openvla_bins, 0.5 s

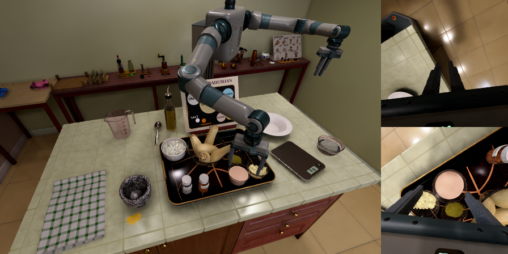R 238 179 826, 1 76 65, -91 -27 32, 113. L 864 -360 1254, -6 76 65, 100 9 -1, 20. Base. Camera 777, -1 -76 -65

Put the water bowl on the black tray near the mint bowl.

215 104 135 123 134 121 225 128 128 128 128 128 128 40 128 128 128
